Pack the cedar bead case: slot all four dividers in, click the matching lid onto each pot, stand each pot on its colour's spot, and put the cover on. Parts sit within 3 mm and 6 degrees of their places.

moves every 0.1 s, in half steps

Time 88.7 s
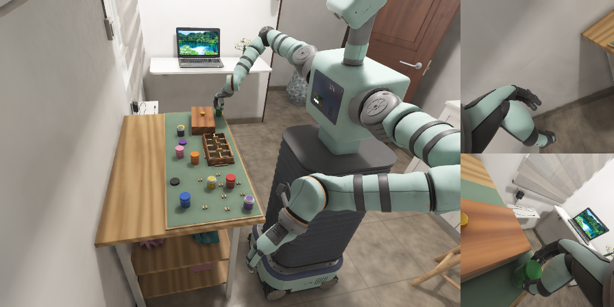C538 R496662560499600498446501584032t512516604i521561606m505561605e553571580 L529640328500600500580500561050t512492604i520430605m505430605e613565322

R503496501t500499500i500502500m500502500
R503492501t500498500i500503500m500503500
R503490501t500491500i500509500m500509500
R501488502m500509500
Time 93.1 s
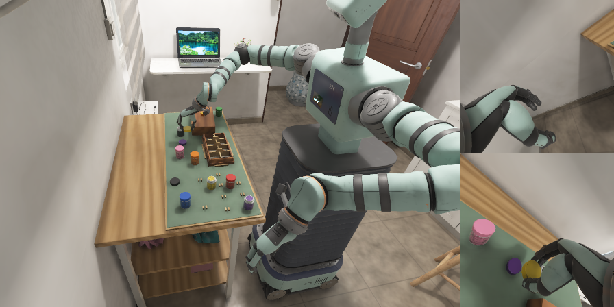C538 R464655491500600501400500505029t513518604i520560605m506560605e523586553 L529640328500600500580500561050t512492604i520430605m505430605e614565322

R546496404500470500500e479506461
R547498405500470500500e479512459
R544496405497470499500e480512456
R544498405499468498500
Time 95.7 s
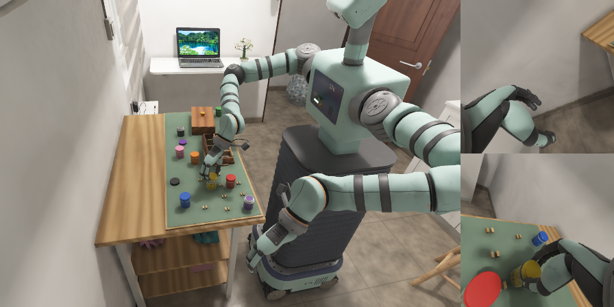C538 R494660420501600499426500433029t513518604i520560605m506560605e513597509 L529640328500600500580500561050t512492604i520430605m505430605e614565322

R499508503
R502510503
R502510503
R501510502
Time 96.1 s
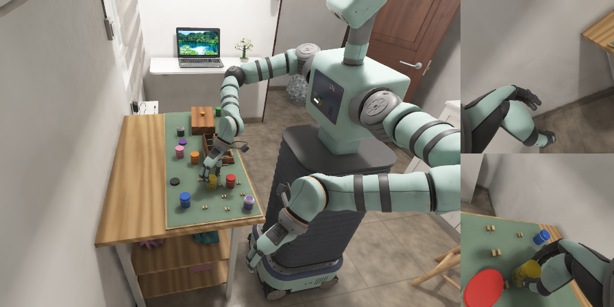C538 R494662420501600498426499433029t513518604i520560605m506560604e514598509 L529640328500600500580500560050t512492604i520430605m505430605e614565322

R501514502
R502514503
hold
hold
R502508503t501516496i499492498m499492498
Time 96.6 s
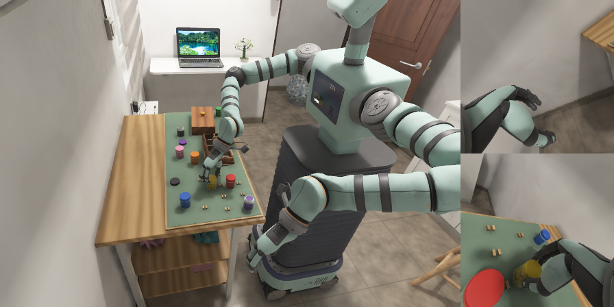C538 R494662420500600498426499433029t513518604i520560605m506560604e514599509 L529640328500600500580500561050t512492604i520430605m505430605e613565322

R502504503t500501500i500500501m500500501
R502502503t500499500i500501500m500501500
R502500503t500499500i500501500m501501500
R502494503t500499500i500502500m500502500
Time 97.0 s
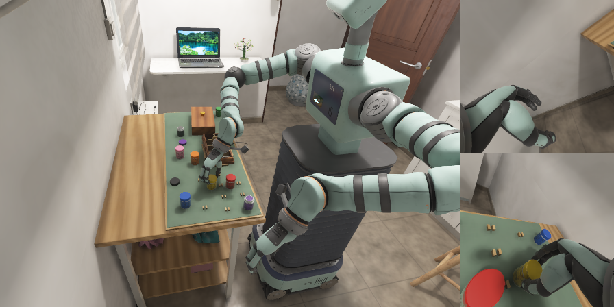C538 R494663420501600498426499433033t513516604i520562606m506562604e514599509 L529640327500600500580500561050t512492604i520430605m505430605e614565322

R502490503t500498500i500502500m500502500
R502490503t500491499i500509499m500509500
R501488502t500491500i500508500m500509501
R501478502t500494500m500506500
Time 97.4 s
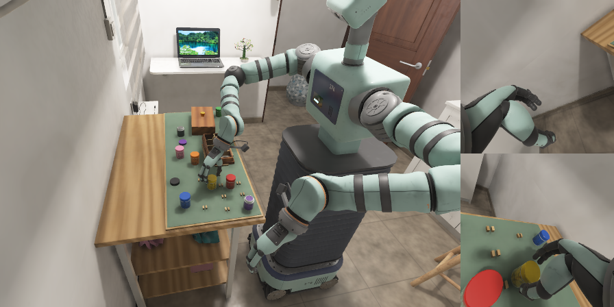C538 R494660420501600498426499433049t513508604i520570605m506571605e514598509 L529640328500600500580500561050t512492604i520430605m505430605e614565322

R495470503m500501500
R466474506500504500500
R431480508500510500500
R410488510500512500500
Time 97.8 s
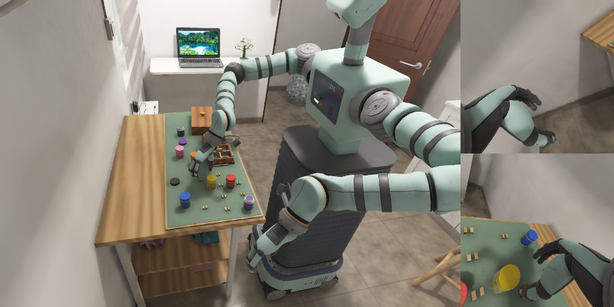C538 R484656421501600499423500436050t513508604i520571606m506571605e513595509 L529640328500600500580500561050t512492604i520430605m505430605e614565322

R401496511501512502500e500488476
R401508511501512502500
R407522512501512502500
R433540512501512502500
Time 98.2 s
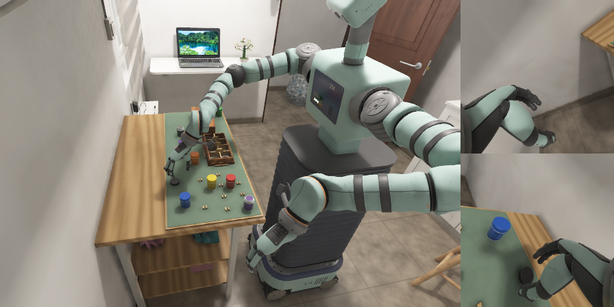C538 R463660423501600500418501443050t513508604i520571606m506570605e513594502 L529640328500600500580500561050t512492604i520430605m505430605e614565322

R461546507501510502500
R485530503
R499510503499502503500
hold
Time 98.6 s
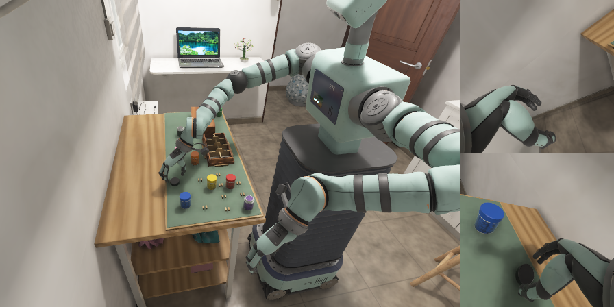C538 R459666424501600500416501446050t513508604i520571606m506570605e515599497 L529640328500600500580500561050t512492604i520430605m505430605e614565322

hold
R501512502t500504500i500498499m500497500
R499526503t500506500i500496499m500495500
R499524503i500495500
